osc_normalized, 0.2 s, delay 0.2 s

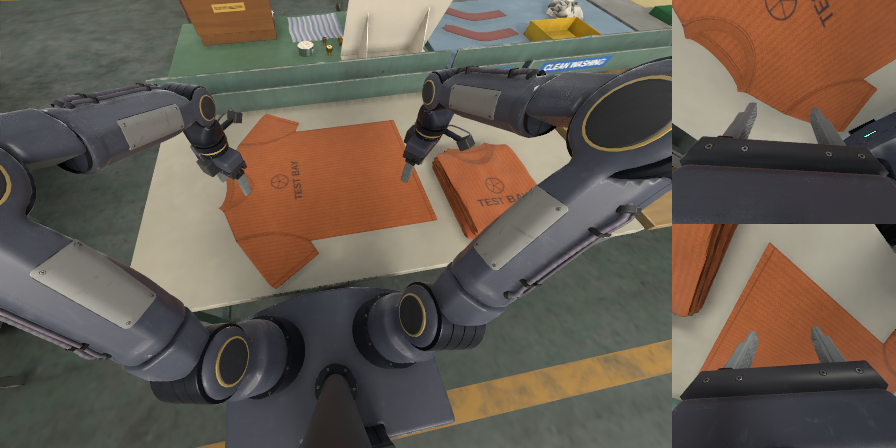R 441 -301 170, 0 0 -100, -66 75 0, 74. L 469 182 176, -1 0 -100, -67 -75 0, 74. Base. Camera 37 -12 672, 47 -8 -88, -18 -98 0

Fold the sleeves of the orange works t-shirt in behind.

[0.021, -0.090, -0.095, -0.001, -0.010, 0.230, -0.14, -0.018, 0.046, -0.098, 0.000, 0.006, -0.231, -0.15, 0.000, 0.000, 0.000]
